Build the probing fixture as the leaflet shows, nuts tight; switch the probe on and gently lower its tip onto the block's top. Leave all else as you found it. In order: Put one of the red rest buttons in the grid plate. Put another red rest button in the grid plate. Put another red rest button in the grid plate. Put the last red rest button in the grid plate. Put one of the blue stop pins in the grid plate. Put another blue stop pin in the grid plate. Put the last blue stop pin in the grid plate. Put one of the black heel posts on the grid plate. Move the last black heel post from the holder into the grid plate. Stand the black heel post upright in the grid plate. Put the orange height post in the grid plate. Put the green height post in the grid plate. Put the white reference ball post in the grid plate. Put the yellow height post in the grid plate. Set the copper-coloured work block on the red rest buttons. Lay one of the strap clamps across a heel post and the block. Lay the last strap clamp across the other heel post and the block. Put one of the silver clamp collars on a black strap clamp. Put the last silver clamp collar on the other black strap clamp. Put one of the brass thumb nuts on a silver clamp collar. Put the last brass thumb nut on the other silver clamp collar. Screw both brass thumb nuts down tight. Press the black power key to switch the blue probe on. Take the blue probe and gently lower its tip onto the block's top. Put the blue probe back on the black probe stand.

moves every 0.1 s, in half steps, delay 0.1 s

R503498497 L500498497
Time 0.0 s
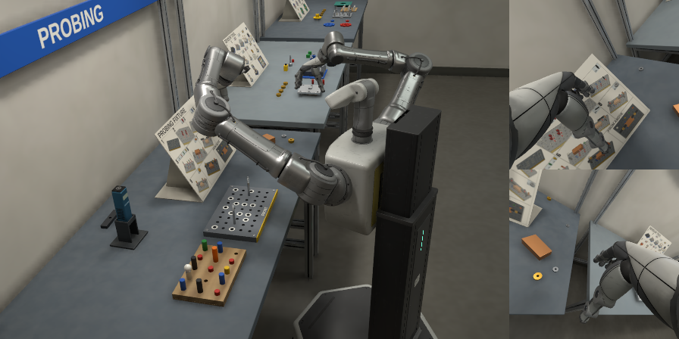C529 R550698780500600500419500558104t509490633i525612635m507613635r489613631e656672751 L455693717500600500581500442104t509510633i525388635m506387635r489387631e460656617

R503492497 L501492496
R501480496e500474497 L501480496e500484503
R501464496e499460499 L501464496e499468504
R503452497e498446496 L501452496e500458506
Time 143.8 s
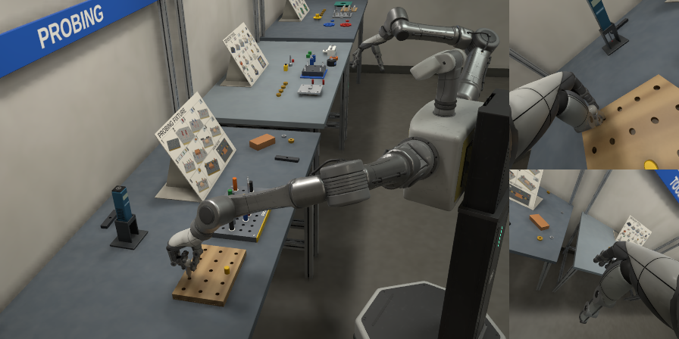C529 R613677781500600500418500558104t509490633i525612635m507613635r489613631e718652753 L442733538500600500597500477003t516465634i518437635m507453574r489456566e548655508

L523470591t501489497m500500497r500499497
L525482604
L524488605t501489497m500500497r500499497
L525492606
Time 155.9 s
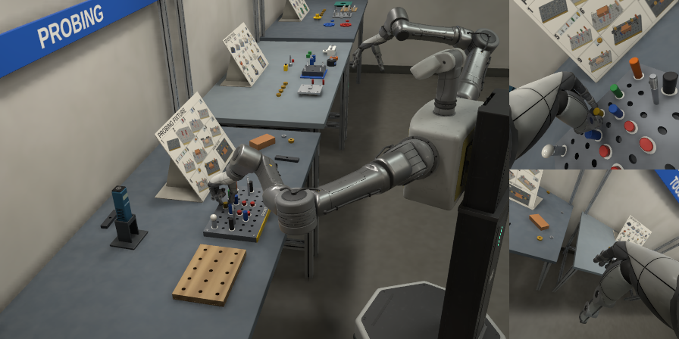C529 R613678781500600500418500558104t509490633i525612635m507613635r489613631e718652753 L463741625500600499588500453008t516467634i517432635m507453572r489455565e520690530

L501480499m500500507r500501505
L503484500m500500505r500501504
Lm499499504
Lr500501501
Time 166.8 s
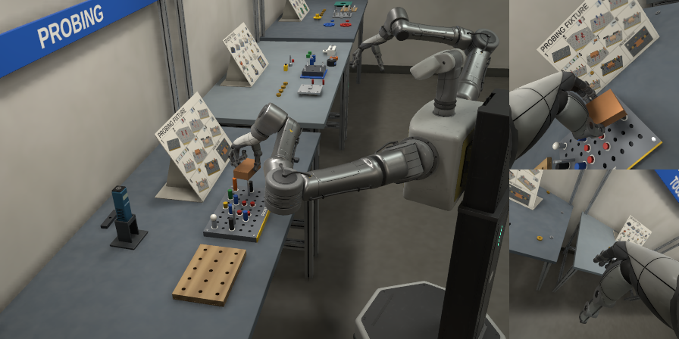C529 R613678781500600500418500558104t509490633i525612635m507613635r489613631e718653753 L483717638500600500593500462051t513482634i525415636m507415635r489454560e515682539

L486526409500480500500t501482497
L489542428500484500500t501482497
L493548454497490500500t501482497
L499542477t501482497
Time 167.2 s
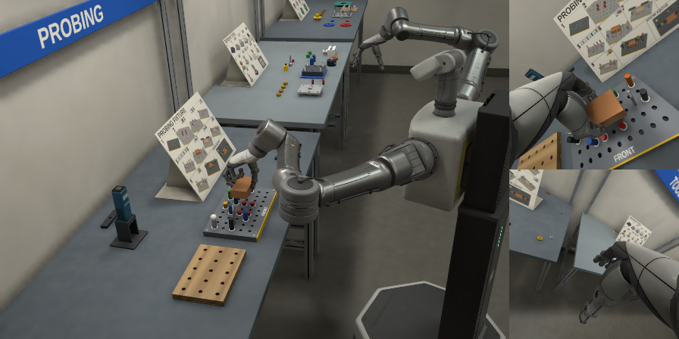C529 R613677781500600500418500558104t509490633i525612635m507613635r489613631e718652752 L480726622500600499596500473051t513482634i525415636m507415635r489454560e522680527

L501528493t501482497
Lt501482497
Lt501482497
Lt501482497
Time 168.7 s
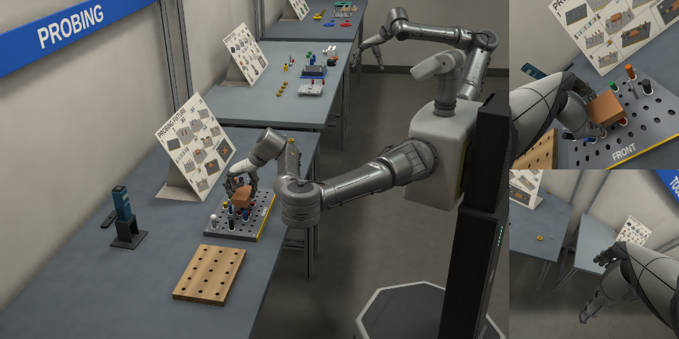C529 R613678781500600500418500558104t509490633i525612635m507613635r489613631e718652753 L480730621500600499596500474051t513482634i525415636m507415635r489454560e522682527

Lt501482497
Lt501482497
L503498500503498500500t501482497
L504502501t501482497
L504508501500498500500t501482497
L503514500t501482497
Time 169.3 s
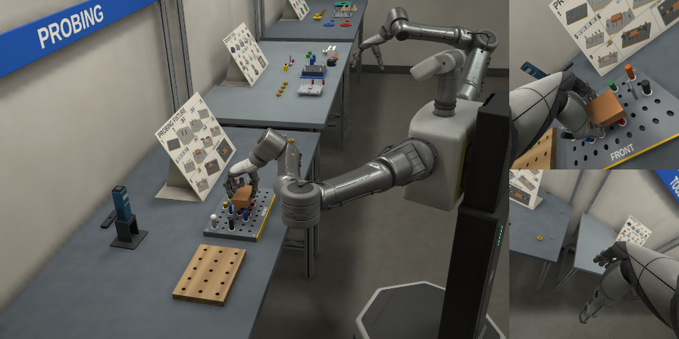C529 R613678781500600500418500558104t509490633i525612635m507613635r489613631e718652753 L480730622500600500597500475051t513482634i525415636m507415635r489454560e523682527

L501518499t501482497
L501518499t501482497
L503512500t501482497
L501506499t501482497
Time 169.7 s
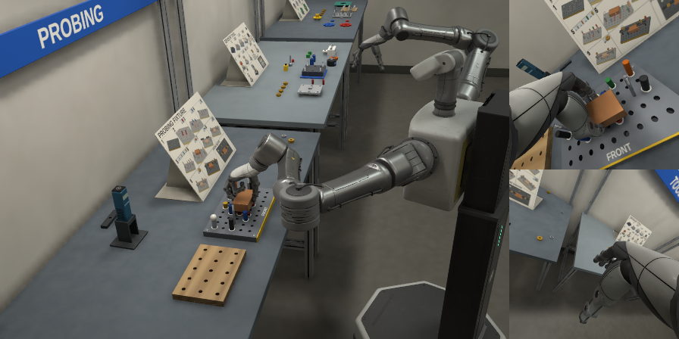C529 R613678781500600500418500558104t509490633i525612635m507613635r489613631e718652753 L480735622500600499597500475051t513482634i525415636m507415635r489454560e522685527

L500502497t501482497
L497500494t501486498i500507499m500507498
Lt500495500i500502500m500502500
Lt500501500i500499500m500499500
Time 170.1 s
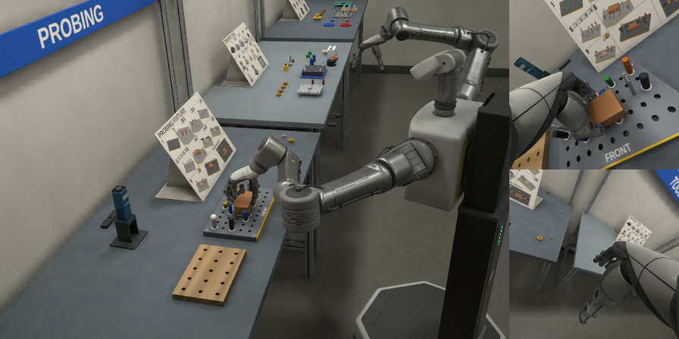C529 R613678781500600500418500558104t509490633i525612635m507613635r489613631e718652753 L480737621500600499597500475051t513483634i526415636m507415635r489454560e522686527

L501498499
Li500499500m500499500
Lt500501500i500499500m500499500
Lt500502500i500497500m500497500
Lt499506500i500495500m500495500r500501503
Lt499505500i500496500m500496500r500502506
Lt500503500m500498500r500502508
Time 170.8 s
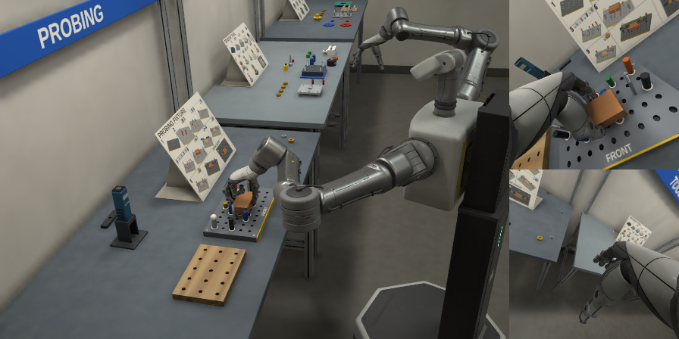C529 R613678781500600500418500558104t509490633i525612635m507613635r489613631e718652752 L480737621500600499597500475062t512488634i526410636m507410636r489454562e522686527

Lr500502507
Lt500499500r500501505
hold
Lr500500502
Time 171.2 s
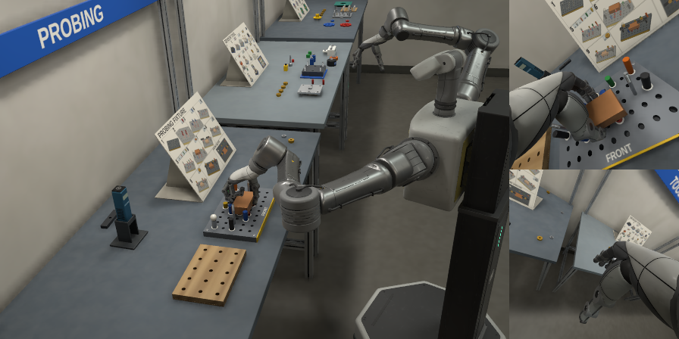C529 R613678781500600500418500558104t509490633i525612635m507613635r489613631e718652752 L480737621500600499597500475064t512489634i526409636m507409636r489457570e522686527

hold
hold
L501480499t500497500i500503500m500504500
L503460503500502500500t501494500i500506500m500507500
L511444518500510500500t501491500i500509500m500510500
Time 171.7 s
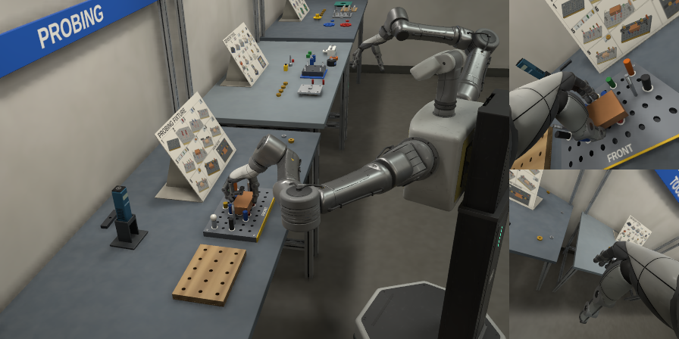C529 R613678781500600500418500558104t509490633i525612635m507613635r489613631e718652752 L480733622500600499597500475058t512486634i526412636m507412636r489457571e522684527

L517440537500518500500t502490500i500510500m500506500
L524450554500526500500t501497500i500505500m500506500e479488532
L530466565500532500500t501497500i500504500m500504500
L532478569500536500500i500503499m500502499
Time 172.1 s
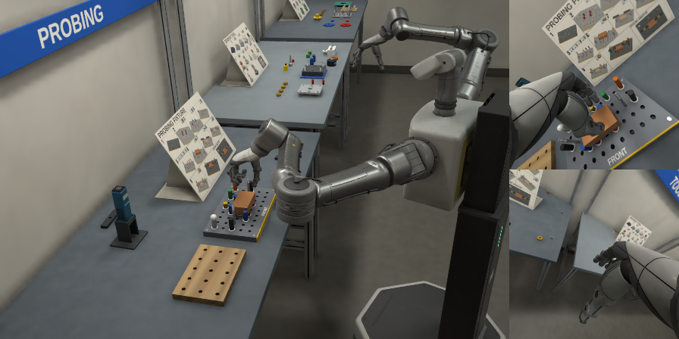C529 R613677781500600500418500558104t509490633i525612635m507613635r489613631e718652753 L485722633500600499590500457043t514479634i526420636m507421636r489457571e518682533

L532486569501536499500t501489498i499507499m500505498r500499498
L532490569501536499500t500498500i500501500m500501500r500499500
L533494568500536500500t500495499i500502500m500503500
L532498566500534500500t499504501i500497501m500498501r500501501
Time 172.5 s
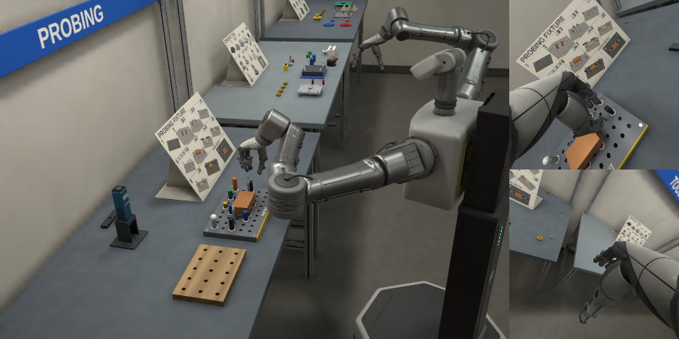C529 R613678781500600500418500558104t509490633i525612635m507613635r489613631e718652753 L491720649500600498575499434034t515474634i525424635m507423635r489456571e513685544

L530498568503534500500i500498500
L530500568503536500500
L532504566501536499500t500501500
L533506568501534499500
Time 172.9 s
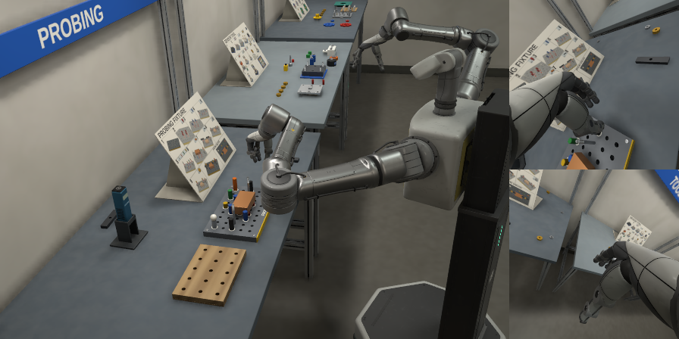C529 R613678781500600500418500558104t509490633i525612635m507613635r489613631e718652753 L498721664500600499554499416038t514476634i525422635m507422635r489457571e508689556

L532506566503534500500
L532508566503534500500
L530510568501536501500
L530512568501536501500e492508566
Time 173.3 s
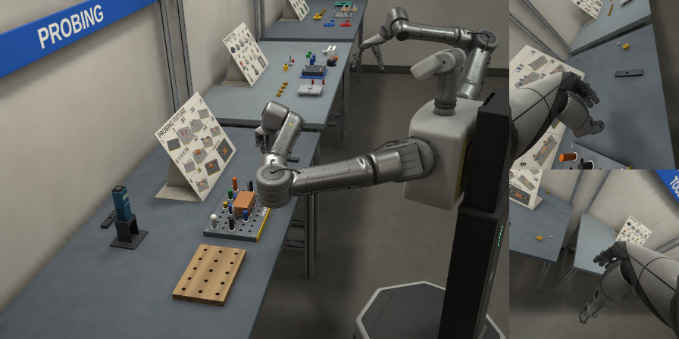C529 R613678781500600500418500558104t509490633i525612635m507613635r489613631e718652753 L505723680500600499530499405038t514476634i525422635m507422635r489457571e506692569

L532512566501534499500
L532514566501534499500
L532516566503534500500
L530518568503534500500
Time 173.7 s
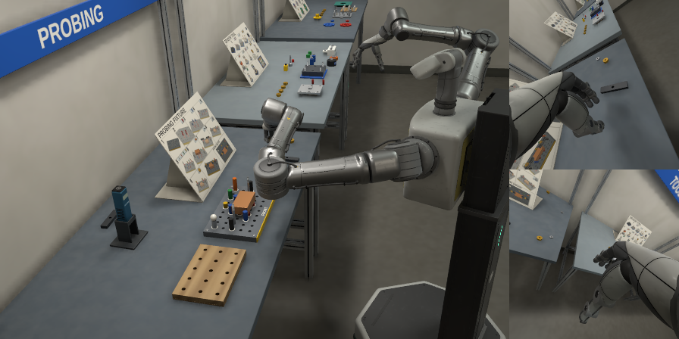C529 R613678781500600500418500558104t509490633i525612635m507613635r489613631e718652753 L512727695500600499503499400038t514476634i525422635m507422635r489457571e505694584

L530520568503534500500
L532526566500534500500
L531532564500534500500
L528538558503532500500
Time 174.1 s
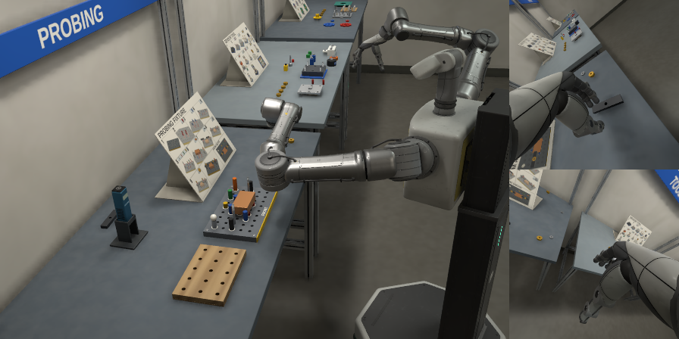C529 R613678781500600500418500558104t509490633i525612635m507613635r489613631e718652753 L519733711500600498477498403038t514476634i525422635m507422635r489457571e507697601

L524544548503526500500
L513542528501514501500
L505536507501506501500
L500520497
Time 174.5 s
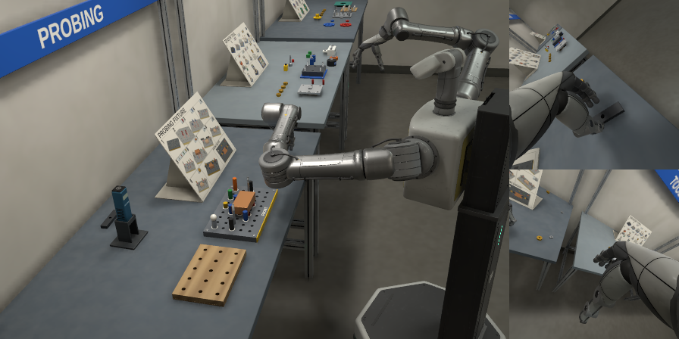C529 R613678781500600500418500558104t509490633i525612635m507613635r489613631e718652753 L522742718500600499464499407038t514476634i525422635m507422635r489457571e510702608

hold
hold
hold
hold
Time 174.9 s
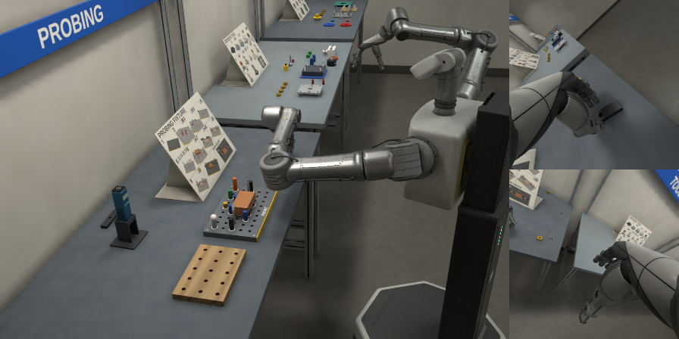C529 R613678781500600500418500558104t509490633i525612635m507613635r489613631e718652753 L522743718500600499464499407038t514476634i525422635m507422635r489457571e510703608

hold
hold
hold
L501498496
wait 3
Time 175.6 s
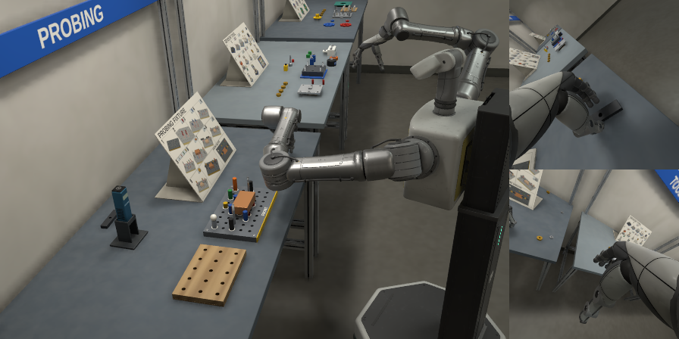C529 R613678781500600500418500558104t509490633i525612635m507613635r489613631e718652753 L522743718500600499464499407038t514476634i525422635m507422635r489457571e510703608

L500506497
L500516497500498500500
L500520497
L500518497t500498500i500501500m500502500
L501512499t501495500i500505500m500505500
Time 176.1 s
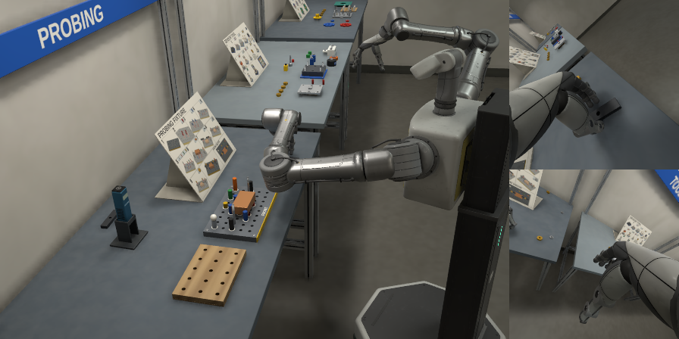C529 R613678781500600500418500558104t509490633i525612635m507613635r489613631e718652753 L522747718500600499465499406038t514476634i525422635m507422635r489457571e510705608

L503506497t501491500i500508500m500509500
Lt502490500i500511500m500510500
Lt500497499i500502499m500502499
Lt501490497i499504499m500503498r500499498
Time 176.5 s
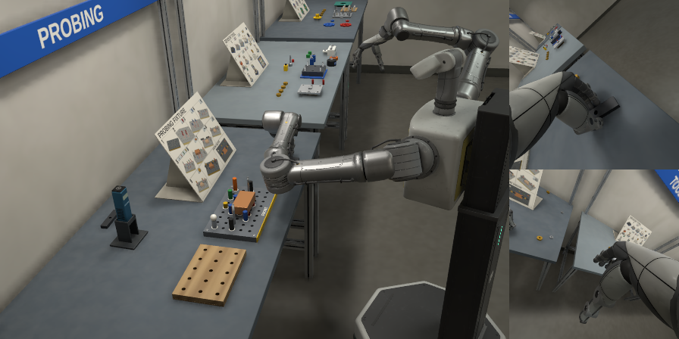C529 R613678781500600500418500558104t509490633i525612635m507613635r489613631e718652753 L522748718500600499465499406022t515469635i526431636m507431636r489457571e510706608

Lt501483494i499506497m499507496r500500497
Lt501482495i499508498m499508497r500500497
Lt501484495i499509498m499509497r500500497
Lt501484495r500500497
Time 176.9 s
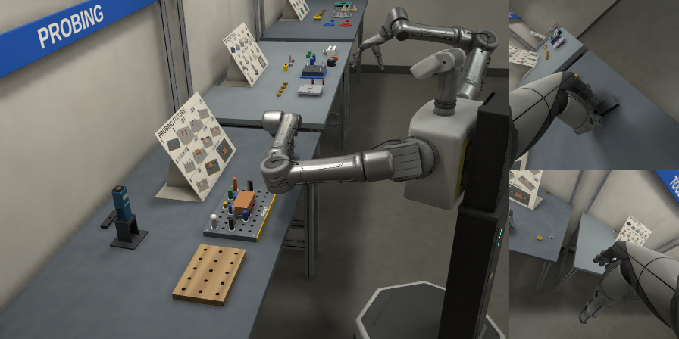C529 R613678781500600500418500558104t509490633i525612635m507613635r489613631e718652753 L522748718500600499465499406019t516466633i525431635m506431634r489457568e510706608

Lt501484495r500500497
L500498497t501484495r500500497
L497488494500498500500t501484495r500499497
L495476487500494500500t500484495m500508497r500499497
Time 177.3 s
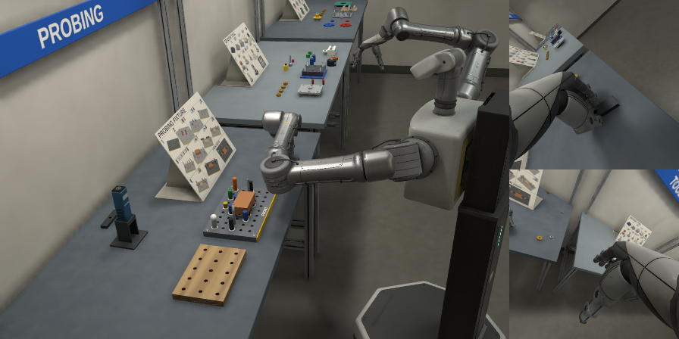C529 R613678781500600500418500558104t509490633i525612635m507613635r489613631e718652753 L522748718500600499465499406019t516466633i525431635m506431635r489457564e510705607

L490466475500486500500t500484495r500499497
L483460463500478500500t500484495r500499498e487478461
L476462452500470500500t500484495
L473466443500466500500t500484495r500498499
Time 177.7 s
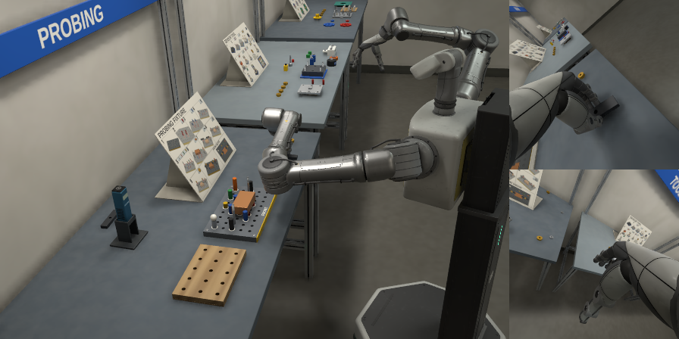C529 R613678781500600500418500558104t509490633i525612635m507613635r489613631e718652753 L518741712500600499478499402019t516466633i525431635m507431635r489455561e507701599

L472470442500464500500t500484495
L472470442500464500500t500484495
L473474440500464500500t500484495
L472476442500464500500t500484495
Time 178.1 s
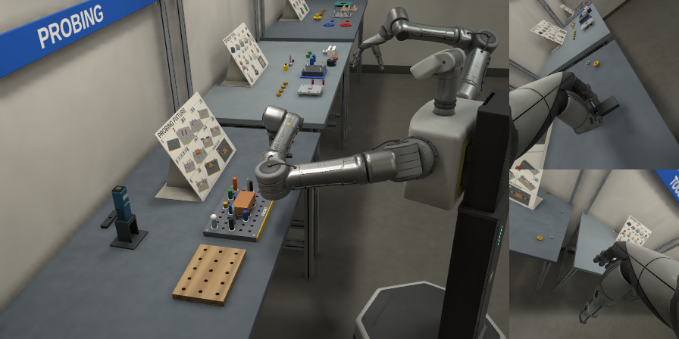C529 R613678781500600500418500558104t509490633i525612635m507613635r489613631e718652753 L512735699500600500505500400019t516466633i525431635m507431635r489453560e506699585

L472476442499464501500t500484495
L472478442499464501500t500484495
L473478440500464500500t499484495
L473478440499464499500t499484495
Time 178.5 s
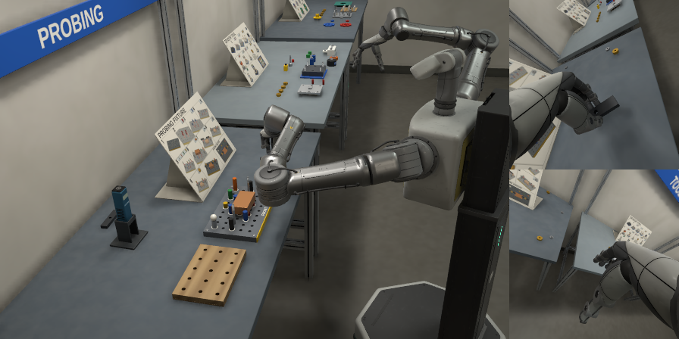C529 R613678781500600500418500558104t509490633i525612635m507613635r489613631e718653753 L506730687500600500533500406019t516466633i525431635m507431635r489453560e506697574

L472478442499464499500t499484495
L472480442499464501500t499484495
L472482442499464501500t499484495
L473482443500464500500t499484495e505482464
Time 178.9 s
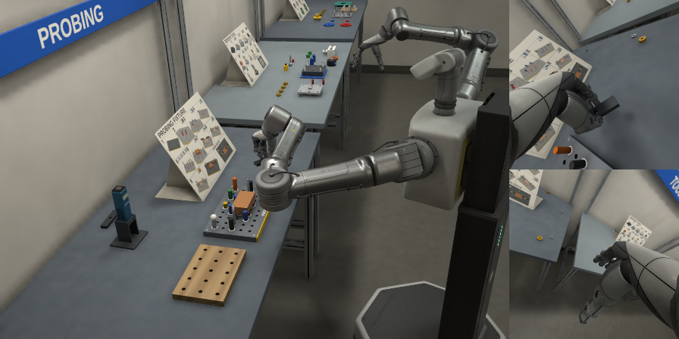C529 R613678781500600500418500558104t509490633i525612635m507613635r489613631e718652753 L499726674500600500558500419019t516466633i525431635m507431635r489453560e507695565

L473482443499464499500t499484495e505478464
L472482442497464500500t499484495
L472482442499464501500t499484495
L472484442499464501500t499484495
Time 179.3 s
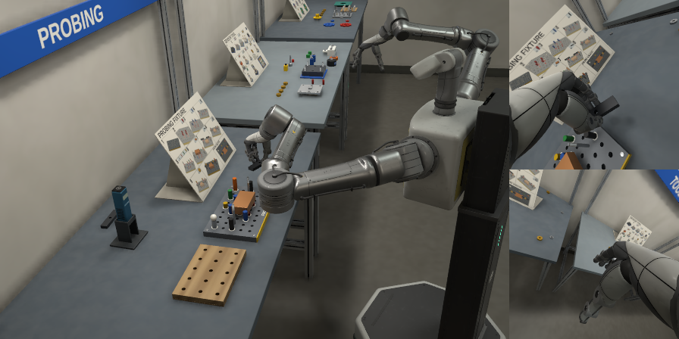C529 R613678781500600500418500558104t509490633i525612635m507613635r489613631e718652753 L493723662500600500578500438019t516466633i525431635m507431635r489453560e508691557

L473486440497464500500t499484495
L473486440499464499500t498484495
L475490447500468500500t498484495
L478496453499472501500t498484495
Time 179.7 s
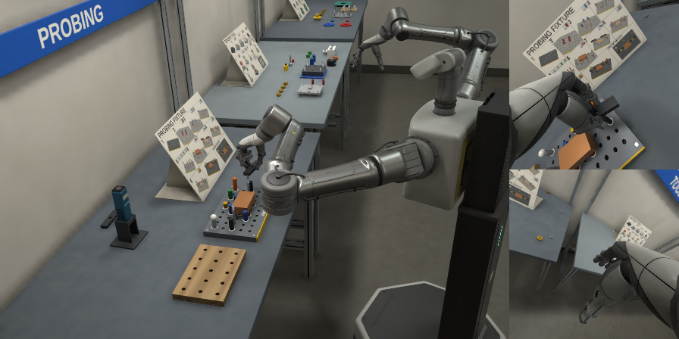C529 R613678781500600500418500558104t509490633i525612635m507613635r489613631e718652753 L487720649500600500592500461019t516466633i525431635m507431635r489453560e510688550

L484506467497480500500t498484495
L492514482499488499500t498484495
L498512493t498484495
L503504497499500501500t498484495
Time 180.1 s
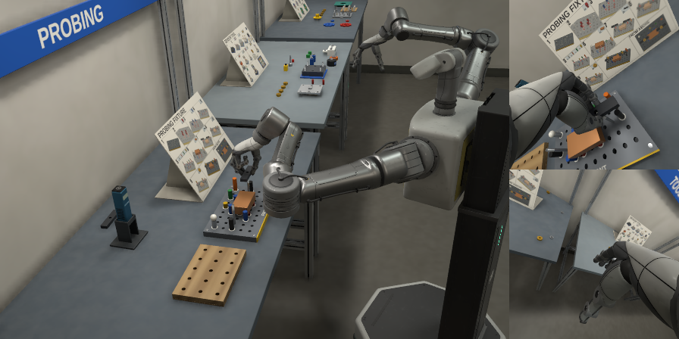C529 R613678781500600500418500558104t509490633i525612635m507613635r489613631e718652753 L483722643501600500597499474019t516466633i525431635m507431635r489453560e511688548

Lt498484495i499509497
L501496499t498484495
Lt498484495
Lt498484495
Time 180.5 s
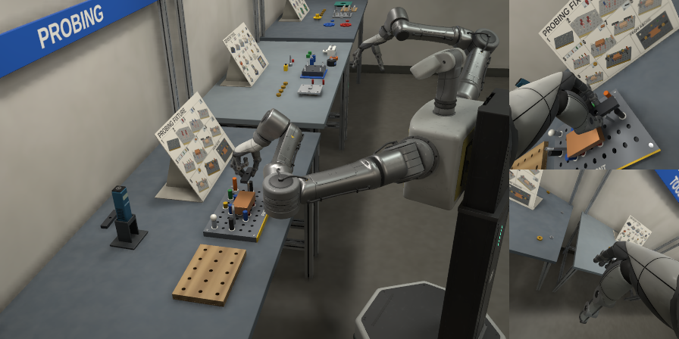C529 R613678781500600500418500558104t509490633i525612635m507613635r489613631e718652753 L483723643500600499596500474019t516466633i525431635m507431635r489453560e511689548

Lt498484495
Lt498484495
Lt497484495
Lt497484495
Lt497484495
L501498499t497484495
Lt497484495
Lt497484495
Lt497484495
Lt497484495
L503498500t497484495
L503498503500498500500t497484495
L503500503t497484495
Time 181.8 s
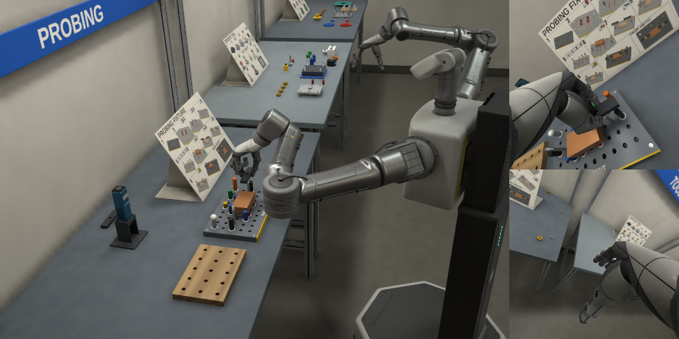C529 R613678781500600500418500558104t509490633i525612635m507613635r489613631e718652753 L484723644500600499597500474019t516467634i525431635m507431635r489453560e511689549

Lt497484495
L501502499t497484495
L501504499t497484495
L501510499t496484495
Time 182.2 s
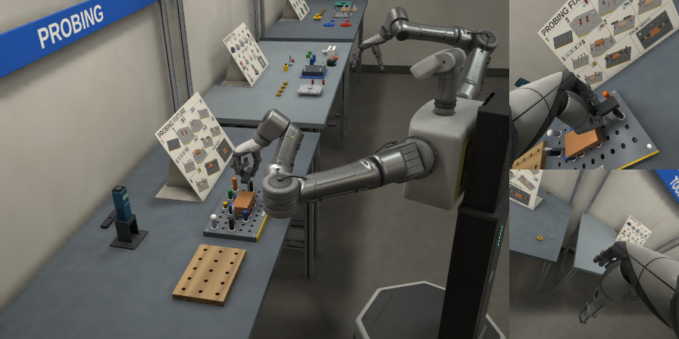C529 R613678781500600500418500558104t509490633i525612635m507613635r489613631e718652753 L484724644500600499597499474019t516467633i525431635m507431635r489453560e511690549

L500514497t496484495
L501516496t496484495
L503518497t496484495
L501520499t496484495
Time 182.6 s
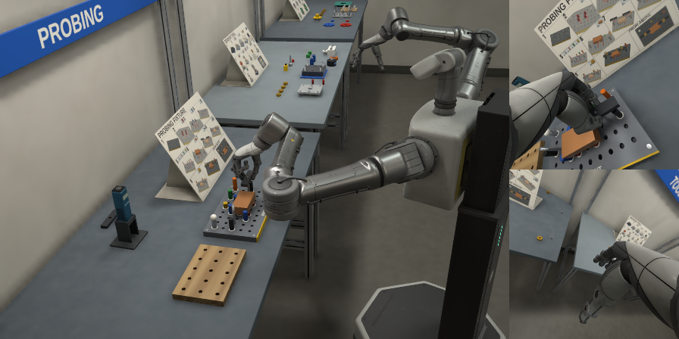C529 R613678781500600500418500558104t509490633i525612635m507613635r489613631e718652753 L484728644500600499597499474019t516467634i525431635m507431635r489453560e511692549

L501520499t496484495
L501516499t498492498i499504499m500504499
L501510499t500499500i500500501m500501500
Lt500501500i500499500m500499500e499498501
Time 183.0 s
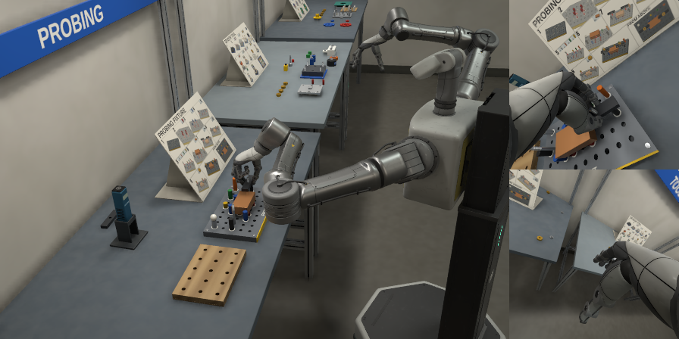C529 R613678781500600500418500558104t509490633i525612635m507613635r489613631e718652753 L484732644500600499597499474020t516467634i525431635m507431635r489453560e511694549

hold
Lt500500499i500499499m500499499
Lt500501500i500499500m500499500
Lt499503500i500496500m500496500
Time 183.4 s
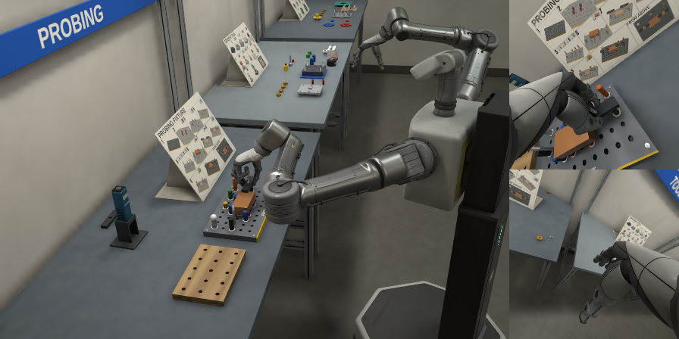C529 R613678781500600500418500558104t509490633i525612635m507613635r489613631e718652753 L484732644500600499597500474024t515469634i525429635m507429634r489453560e511693548

Lt499504500i500497500m500497500
Lm500497500r500501502
L501500499i500499500r500501505
Li500499500r500501506
